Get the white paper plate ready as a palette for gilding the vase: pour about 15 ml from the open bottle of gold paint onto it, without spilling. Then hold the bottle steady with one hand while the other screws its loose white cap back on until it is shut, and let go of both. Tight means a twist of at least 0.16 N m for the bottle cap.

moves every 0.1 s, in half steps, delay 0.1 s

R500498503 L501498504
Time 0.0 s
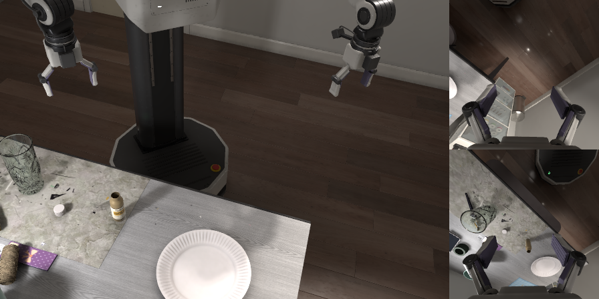C545 R419667459500600500588500548096e363574500 L597668476500600500588500548096e562583540

R501500509504502499500
R506500518509504499466
R512502536520506497500
R518504556534510495500 L501500502
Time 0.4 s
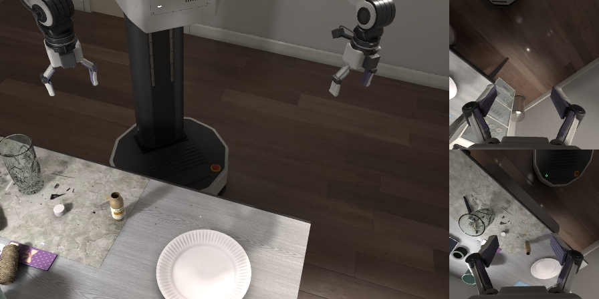C545 R419668461501600505589497546084e363574500 L597668476500600500588500548096e562583540

R525504571546516491500
R532500581555520487500
R539494581559522486500
R544486577559524486500
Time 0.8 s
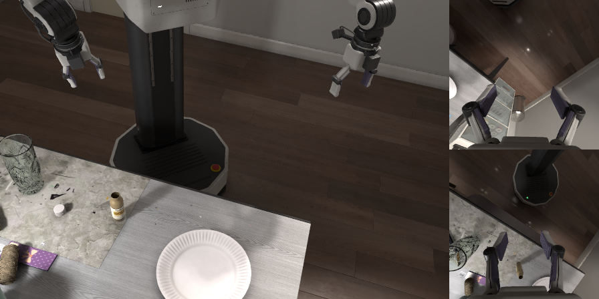C545 R425668475509593536592478532062e367574497 L597668476500600500588500548096e562583540

R549478571560526484500
R555472562559530482500
R558468549556532482500
R559464536554532483500
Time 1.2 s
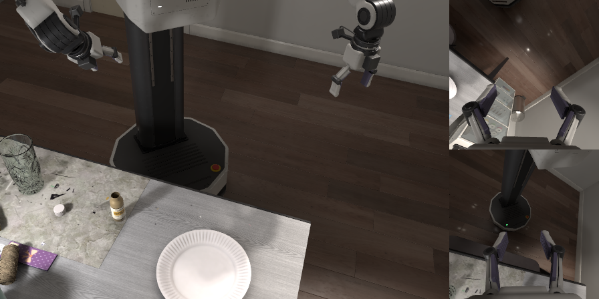C545 R435664488528570566592462502062e370576491 L597668476500600500588500548096e562583540

R562464524553536481500
R564464513552540479500
R565468497550542481500
R564472483550546481500
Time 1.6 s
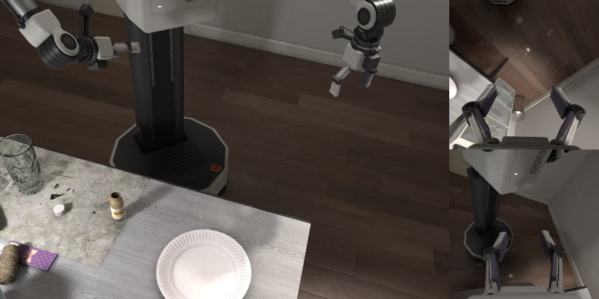C545 R448657492553539576583457465062e372581485 L597668476500600500588500548096e562583540

R562482467546550481500
R557490453543554484500
R551502441539554486500
R544512431538556487500
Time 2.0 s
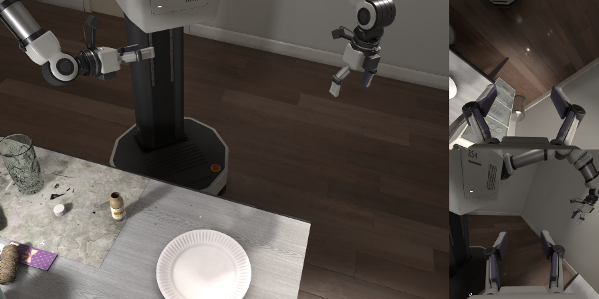C545 R460654484579510561560466428062e374588479 L597668476500600500588500548096e562583540

R534526421535560490500
R525538415532562494500
R514552411528562497500
R504564410526562501500
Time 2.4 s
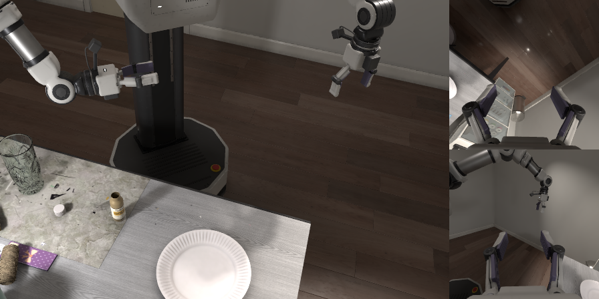C545 R467661468596493526524484404062e376597473 L597668476500600500588500548096e562583540

R491574410522562503500
R480582415520560507500
R469588421518558511500
R460592428515556514500
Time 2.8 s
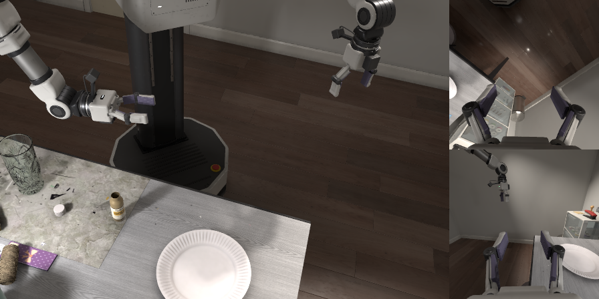C545 R465676449599495484484499401062e379606468 L597668476500600500588500548096e562583540

R450596435513554515500
R445596441513552518500
R438600449511550519500
R432596458510548520500
